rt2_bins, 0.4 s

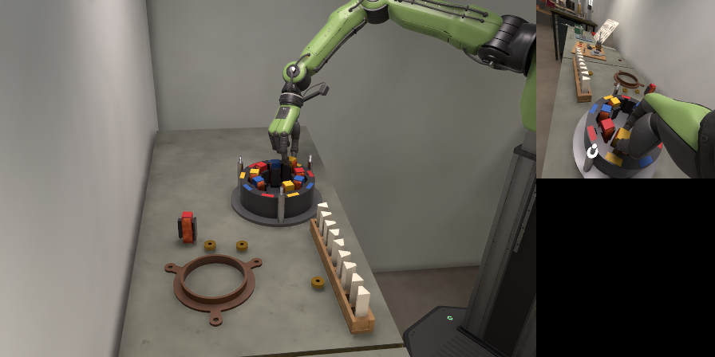R 467 -477 103, -3 22 -97, 96 28 3, 5, tips 15 33 124, 15 63 125, 7 44 63, -10 43 56. Base. Camera 1269 388 725, -55 -66 -50, -77 63 2

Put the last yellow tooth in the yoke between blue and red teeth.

0 128 128 122 128 128 129 255 128 128 128 128 128 128 128 128 128 128 128 128 128 128 128
